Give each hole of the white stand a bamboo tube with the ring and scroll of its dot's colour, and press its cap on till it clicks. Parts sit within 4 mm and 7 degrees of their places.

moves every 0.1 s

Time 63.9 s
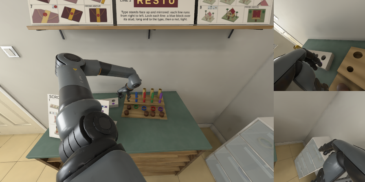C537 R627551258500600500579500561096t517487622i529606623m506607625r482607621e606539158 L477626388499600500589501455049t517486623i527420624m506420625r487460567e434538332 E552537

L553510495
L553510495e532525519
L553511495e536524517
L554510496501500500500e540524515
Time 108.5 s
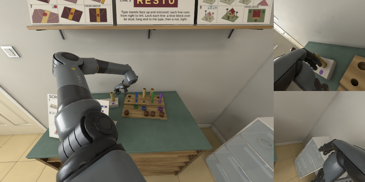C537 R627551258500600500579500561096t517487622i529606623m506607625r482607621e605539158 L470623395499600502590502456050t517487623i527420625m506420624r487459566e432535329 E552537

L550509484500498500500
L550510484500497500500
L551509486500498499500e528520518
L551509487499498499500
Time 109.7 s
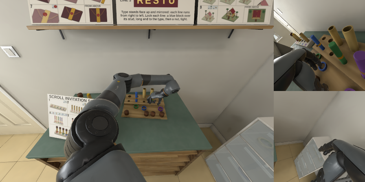C537 R627551258500600500579500561096t517487622i529606623m506607625r482607621e606539158 L538635381499600500594501466050t517487623i527420625m506420624r487459566e480563344 E552537

L548510498501498500500
L543512499501498499500
L527515500
L510516501
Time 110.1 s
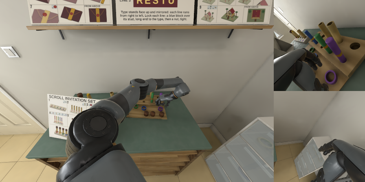C537 R627551258500600500579500561096t517487622i529606623m506607625r482607621e605539159 L553640381499600501595501469050t517487623i527420625m506420624r487459566e500568338 E552537

L501510501
L499503501
hold
hold
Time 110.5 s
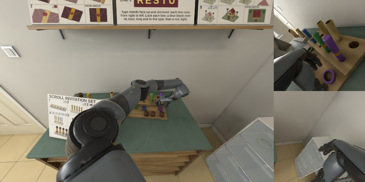C537 R627551258500600500579500561096t517487622i529606623m506607625r482607621e606539158 L554642381500600501595500468050t517487623i527420625m506420624r487459566e501569337 E552537

L499507503
L498515506
L497519505
L498519504
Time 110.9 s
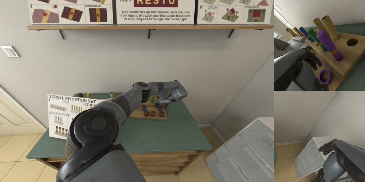C537 R627551258500600500579500561096t517487622i529606623m506607625r482607621e606539158 L553649383500600501595500468050t517487623i527420625m506420624r487459566e503571335 E552537

L499517502
L500513500t500497500i500503500m500503500
L500507500t500491500i499508500m500508500
L500503500t500495500i499505500m500506500
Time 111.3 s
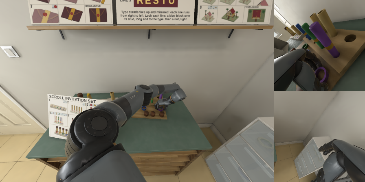C537 R627551258500600500579500561096t517487622i529606623m506607625r482607621e605539159 L553653383500600501595500468041t517483623i526425625m506425625r487459566e505574333 E552537

Lt500491499i500504499m500503499r500500499
Lt502479495i499509498m500508497r500500497
Lt503467490i499515496m500514495
Lt503467490i499516496m500515495r500500497
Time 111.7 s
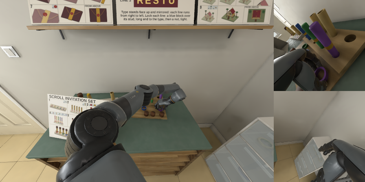C537 R627551258500600500579500561096t517487622i529606623m506607625r482607621e605539158 L553653383500600501595500468035t517478623i526426624m506426624r487459564e505574333 E552537

L499499500i499518496m500517495r500500497
L496491500
L489482500t504468489r500500497
L474479500499501501500
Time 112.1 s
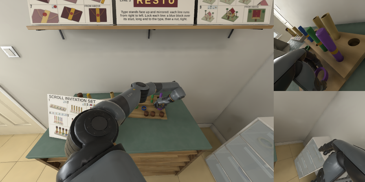C537 R627551258500600500579500561096t517487622i529606623m506607625r482607621e605539158 L549648383500600501595501468034t516478623i526427624m506427624r487459560e500572336 E552537

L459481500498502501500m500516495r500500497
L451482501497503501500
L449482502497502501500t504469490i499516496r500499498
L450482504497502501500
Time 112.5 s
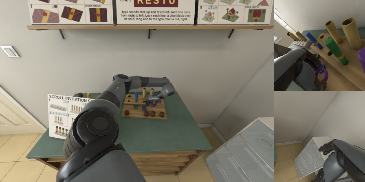C537 R627551258500600500579500561096t517487622i529606623m506607625r482607621e606539158 L528641384499600498593501464035t516478623i526427624m506427624r487459558e478565343 E552537

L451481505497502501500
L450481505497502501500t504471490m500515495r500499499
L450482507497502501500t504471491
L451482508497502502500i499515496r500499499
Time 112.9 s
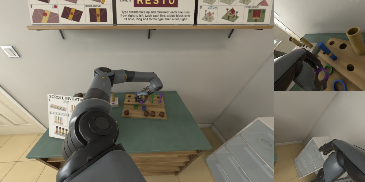C537 R627551258500600500579500561096t517487622i529606623m506607625r482607621e606539158 L506633387497600495592501461035t516478623i526427624m506427624r486458557e458555343 E552537

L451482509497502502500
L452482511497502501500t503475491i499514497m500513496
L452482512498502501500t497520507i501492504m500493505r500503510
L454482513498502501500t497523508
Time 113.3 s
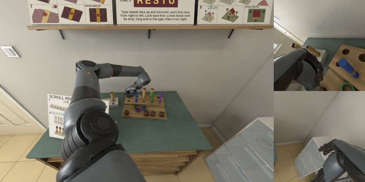C537 R627551258500600500579500561096t517487622i529606623m506607625r482607621e605539158 L485625392495600492591501458006t518460620i525437623m506438623r487460561e444546338 E552537

L471489508m500491504
hold
hold
L508506496501497500500t501500500i500501500m500501500
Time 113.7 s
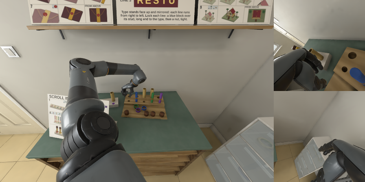C537 R627551258500600500579500561096t517487622i529606623m506607625r482607621e605539158 L480623393495599491591501458026t517474624i525432625m506432625r487460566e440543336 E552537

L515512490502494499500t500505500i500495500m500495500
L521517486503492499500t500511500i501490500m500489500
L525520484503490499500t500512500i501488500m500488500
L527522483503490499500
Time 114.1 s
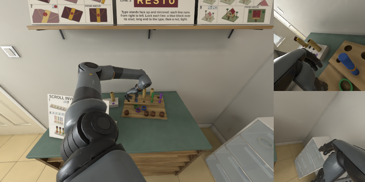C537 R627551258500600500579500561096t517487622i529606623m506607625r482607621e606539158 L490631387498600495596500470046t517484624i526422625m506422625r487460566e445548339 E552537

L528523483503490499500
L527522483503490499500
L524520484503490499500
L519515487503492499500
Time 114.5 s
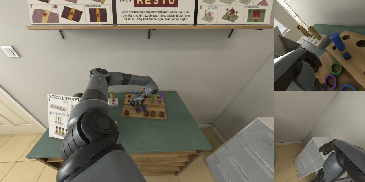C537 R627551258500600500579500561096t517487622i529606623m506607625r482607621e605539158 L502640380500600499599500485050t517487623i527420625m506420625r487460566e453556342 E552537

L513510491502495500500
L507505496
hold
hold
hold
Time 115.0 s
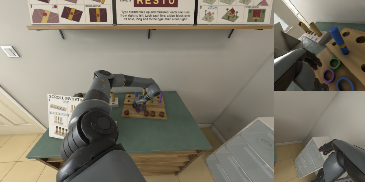C537 R627551258500600500579500561096t517487622i529606623m506607625r482607621e605539158 L504642378500600500599500488050t517487623i527420625m506420625r487460566e456559343 E552537

L497507503
L495514505
L496518505
L497519504
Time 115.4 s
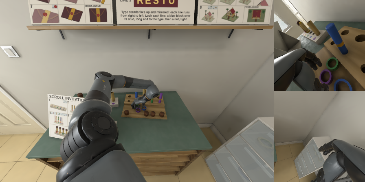C537 R627551258500600500579500561096t517487622i529606623m506607625r482607621e606539158 L503648380500600500599500488050t517487623i527420625m506420625r487460566e457561343 E552537

L498517502
L499513500t500496500i500503500m500503500
L500507500t500490500i499509500m500509500
L500503500t500495500i499506500m500506500
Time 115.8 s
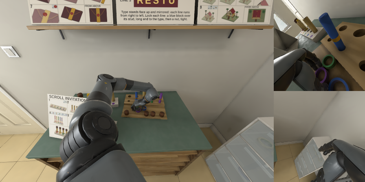C537 R627551258500600500579500561096t517487622i529606623m506607625r482607621e606539158 L502653380500600500599500488044t517483624i526423625m506423625r487460566e459564343 E552537

Lt500490499i500504499m500504499r500499499
Lt502479495i499508498m500508497r500500498
L500501500t503467490i499515496m500514495r500500497
Lt503467489i499516496m500516494r500500497
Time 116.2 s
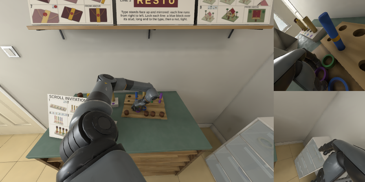C537 R627551258500600500579500561096t517487622i529606623m506607625r482607621e606539158 L502654380500600500599500488035t517478623i526426624m506426624r487460564e459564343 E552537

L499499500t503471491m500516495r500500497
L496489501t502477494i499512497m500513496r500500497
L491479504499501500500i499512498r500500497
L478473511498504500500m500513497r500500497
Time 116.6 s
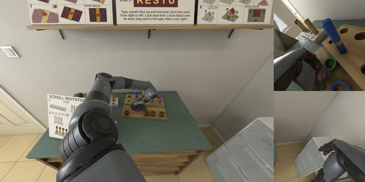C537 R627551258500600500579500561096t517487622i529606623m506607625r482607621e605539158 L500649381500600500599500487035t516478623i526427624m506426624r487460561e456561342 E552537

L465471516497507501500
L459470518496508501500t503475493i499513497m500513496r500499498
L459471519496508501500t503472491i499514496m500515495
L458471520496508501500t504469490i499516496m500516494
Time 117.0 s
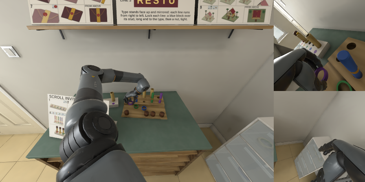C537 R627551258500600500579500561096t517487622i529606623m506607625r482607621e606539158 L484636389498600495597501476035t516478623i526427624m506426624r487459558e445550339 E552537

L458471520496508501500t504467489m500517494r500499499
L458470520496507502500i499516496
L459470520497507502500r500499499
L458471519497508501500
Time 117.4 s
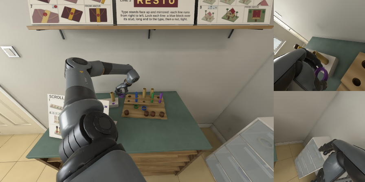C537 R627551258500600500579500561096t517487622i529606623m506607625r482607621e606539158 L465623398495599490594501465035t516478623i526427624m506426624r487458557e436540333 E552537

L459472519497508501500t504471491i499514497m500515495r500499499
L460473519497508501500t504468490i499515497m500516495
L464477517497507501500
L476493511498504501500t503475493i499512497m500513496
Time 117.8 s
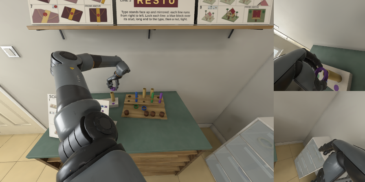C537 R627551258500600500579500561096t517487622i529606623m506607625r482607621e606539159 L448612406492599485589500454035t517478623i526427625m506426624r486457556e431534328 E552537

L488508505t503479495i499510498m500511497
L496511502500501500500
L500506501t503479495
hold
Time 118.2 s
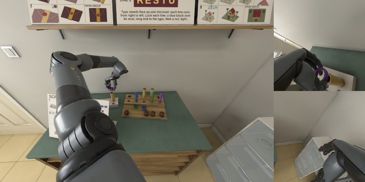C537 R627551258500600500579500561096t517487622i529606623m506607625r482607621e605539158 L445615407492598485588500452035t517478624i526427624m506426624r486457556e431535328 E552537

hold
Lt502477494i499511498
hold
L500501500499500500500
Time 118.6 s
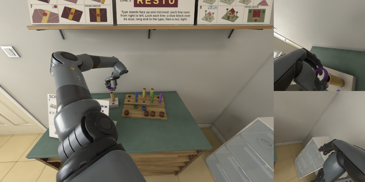C537 R627551258500600500579500561096t517487622i529606623m506607625r482607621e606539158 L445615407492598485588500452035t517478623i526427625m506426624r486457556e431535329 E552537

L501508501496500502500
L501515503492500505500
L502516505488500507500
L503512505487500507500
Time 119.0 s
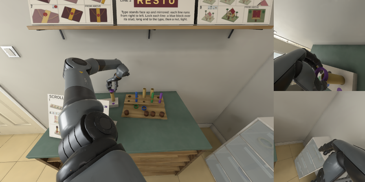C537 R627551258500600500579500561096t517487622i529606623m506607625r482607621e606539158 L445621408484594471588500452035t517478623i526427625m506426624r486457556e436542334 E552537

L502508502491500505500
L500504499m500512497
L498501497
L497501495502500499500
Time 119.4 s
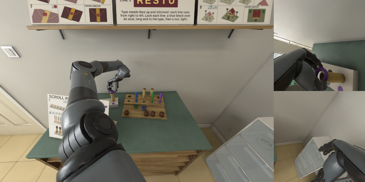C537 R627551258500600500579500561096t517487622i529606623m506607625r482607621e606539159 L445622408482592466588500452035t517478623i526427625m506426625r486457556e439546336 E552537

L496500493507500496500
L495500493512500493500
L496500494515500492500t502475493m500512496
L498501495516500492500t503472492i499513497m500514496
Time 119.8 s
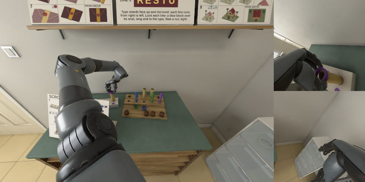C537 R627551258500600500579500561096t517487622i529606623m506607625r482607621e606539158 L444623406491598484588500452035t517478623i526427625m506426625r486457556e432538331 E552537

L499503497516500491500t503469490i499515497m500515495
L499505499514500492500t503471491i499514497
L500504499508500495500t503476493i499511497m500512496
L500501500t503478494
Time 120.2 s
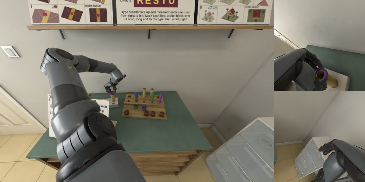C537 R627551258500600500579500561096t517487622i529606623m506607625r482607621e606539159 L444625406500600501588500452035t517478623i526427624m506426625r486457556e429531325 E552537

Li499510498
Lt502478494
L500502500t502477493i499511498
L500512499
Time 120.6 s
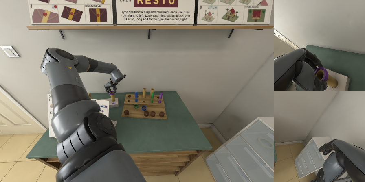C537 R627551258500600500579500561096t517487622i529606623m506607625r482607621e606539159 L444626406500600501588500452035t517478623i526427624m506426624r486457556e429532326 E552537

L499523499
L500531500
L500535501t501482496i499509498m500509497
L500530500t500494499i500503499m500503499
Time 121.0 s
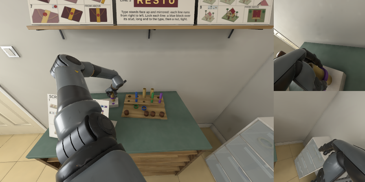C537 R627551258500600500579500561096t517487622i529606623m506607625r482607621e606539158 L444639406500600500588500452036t517478623i526427624m506426624r486457556e431538329 E552537

L500521499t500501500i500499500m500499500
L499510500t500501500m500499500
Lt500501500i500498500m500498500
Lt500502500i500498500m500498500
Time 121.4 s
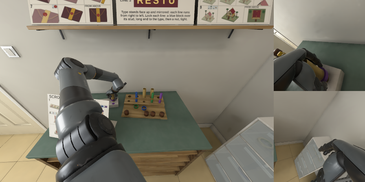C537 R627551258500600500579500561096t517487622i529606623m506607625r482607621e606539158 L444643406500600500588500452040t517481623i526425624m506424625r486457556e432541331 E552537

Lt500505500i500495500m500496500r500501502
Li500497500r500501505
Lt500503500m500499500r500501505
L500498499r500501505
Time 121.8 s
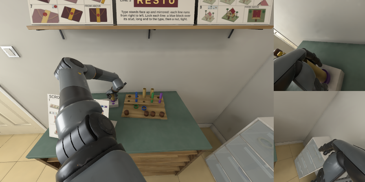C537 R627551258500600500579500561096t517487622i529606623m506607625r482607621e606539158 L444643406500600500588500452048t517485623i526421624m506421625r487458561e432541331 E552537

L501488499r500501505
L501476500r500501505
L500463500
L500454499
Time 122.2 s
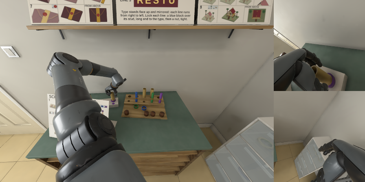C537 R627551258500600500579500561096t517487622i529606623m506607625r482607621e606539158 L444631406500600501588500452047t517485623i526421624m506421625r487459566e430536328 E552537

L500449499
L503449500t500497500i500502500m500503500
L514457500t500495500i500505500m500505500
L527468499500501500500m500505500
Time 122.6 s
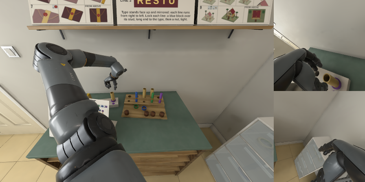C537 R627551258500600500579500561096t517487622i529606623m506607625r482607621e606539159 L448610406500600501588500452041t517482623i526424624m506425625r487459566e428527322 E552537

L540484498500502500500t500496500i500505500m500505500
L549497498499503500500t500496500i500505500m500505500
L552502498
L552502498500502500500t500497500
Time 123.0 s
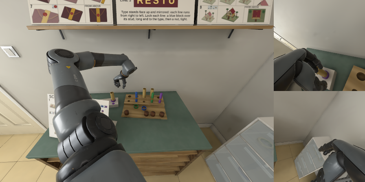C537 R627551258500600500579500561096t517487622i529606623m506607625r482607621e605539158 L469608404501600500586500449032t517478623i526430624m506430625r487459566e431532327 E552537

L552502497500503500500t500495499i500502499m500503499
L552502497500503500500t500499500i500501500m500501500e524518520
L553502497500502500500t500497500i500502500m500502500e527518519
L554501497500502500500t501492499i500504500m500504499r500500498
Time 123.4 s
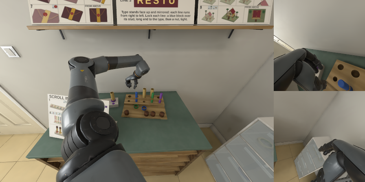C537 R627551258500600500579500561096t517487622i529606623m506607625r482607621e606539159 L492609403500600500584500446027t517475623i525432624m506432624r487459566e441541336 E552537

L551503497500503500500t500501500i500499500m500499500r500500501
L552501498r500500501
L552502497500502500500
L552502496500503500500t500502501
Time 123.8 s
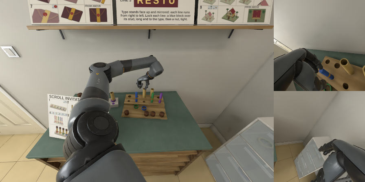C537 R627551258500600500579500561096t517487622i529606623m506607625r482607621e606539158 L515609402500600500582500443029t517476623i526430624m506431624r487459567e456549343 E552537

L552502496501503500500
L552502497501503500500
L552501497
L552501497500502499500
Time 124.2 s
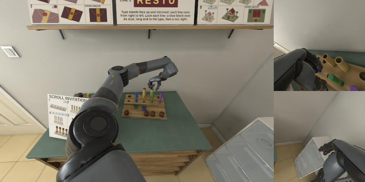C537 R627551258500600500579500561096t517487622i529606623m506607625r482607621e606539158 L538610400500600500580500440029t517476624i526430624m506431624r487459567e476554344 E552537

L549503498500503499500
L542506498
L526511498501501500500
L510514499
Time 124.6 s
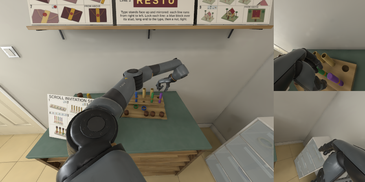C537 R627551258500600500579500561096t517487622i529606623m506607625r482607621e605539159 L553613399500600500578500438029t517476624i526430624m506431624r487459567e493557341 E552537

L501510500
L499504501
hold
hold
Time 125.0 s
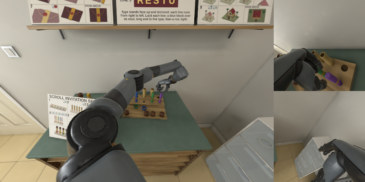C537 R627551258500600500579500561096t517487622i529606623m506607625r482607621e606539158 L553615399500600500578500438029t517476624i526430624m506431624r487459567e495558341 E552537

L502509504
L502519508
L501522506
L500519503t500496499i500502500m500502500
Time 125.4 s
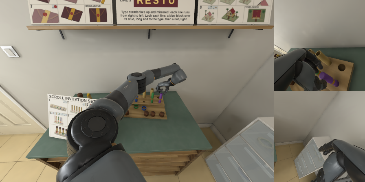C537 R627551258500600500579500561096t517487622i529606623m506607625r482607621e605539158 L554623402500600500578500438029t517476624i526430624m506431624r487459567e498560339 E552537

L500511500t500494499i499507500m500508500
L500504500t500494500i499510500m500510500
L500501500i500504500m500505500
Lt500500501i500504500m500504500
Lt501494498i500502499m500502499r500500499
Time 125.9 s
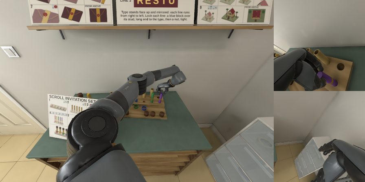C537 R627551258500600500579500561096t517487622i529606623m506607625r482607621e606539159 L554625402500600501578500438017t517472624i525437625m506438625r487459567e499562339 E552537

Lt502481493i499509497m500509496r500500497
Lt503470487i499513495m500513493
Lt503471488i499514495m500514493r500500497
L500498499t504470487i499516494m500516493r500500497
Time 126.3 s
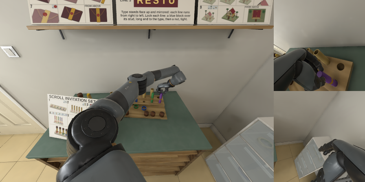C537 R627551258500600500579500561096t517487622i529606623m506607625r482607621e605539158 L554625402500600500578500438013t517468623i525438624m506439624r487459564e498562339 E552537

L500488499r500500497
L500475500t504472488m500515493r500500497
L500462500t503473489i499515495r500500497
L501453499t503475490i499514495m500513493
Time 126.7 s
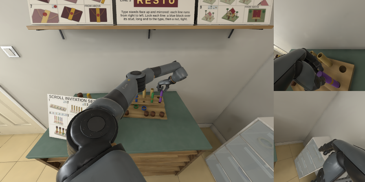C537 R627551258500600500579500561096t517487622i529606623m506607625r482607621e605539158 L554615402500600501578500438012t517468623i525439624m506440624r487459560e497557340 E552537

L500449500t503477491i499513495m500513494r500499497
L498449500t503478492i499512496m500512494
L487455500t503479493m500511495
L474465501500499500500i499511496r500499499
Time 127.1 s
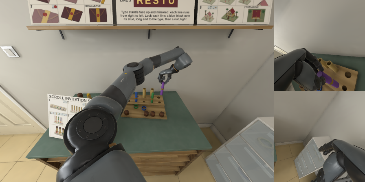C537 R627551258500600500579500561096t517487622i529606623m506607625r482607621e605539159 L552594402500600501578500438013t517468623i525439624m506440624r487458557e493548341 E552537

L459480502500498500500t502480493
L450493502499498500500
L447498502499498500500
L447498501499498500500t503479492
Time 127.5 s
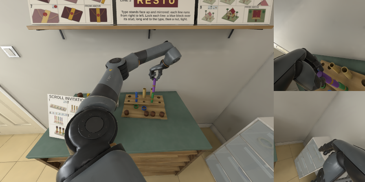C537 R627551258500600500579500561096t517487622i529606623m506607625r482607621e606539158 L532588403501600501580500440013t517469623i525439624m506440624r486458557e473544344 E552537

L448498501499497501500
L448498501499497501500
L447498501499497500500
L447498502500498500500t503477492i499512496m500512495
